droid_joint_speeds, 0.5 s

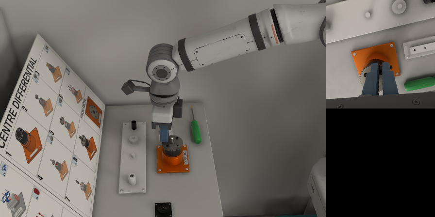R joints 5 23 91 0 66 1, 602 -48 78, 1 0 -100, -12 -99 0, 6. Torso joints 249. Base. Camera 595 675 794, 1 -76 -65, -100 0 -2

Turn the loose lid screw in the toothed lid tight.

[0.02, -0.01, 0.02, 0.00, 0.01, 2.17, 1.00, 0.000, 0.000, 0.000, 0.000]
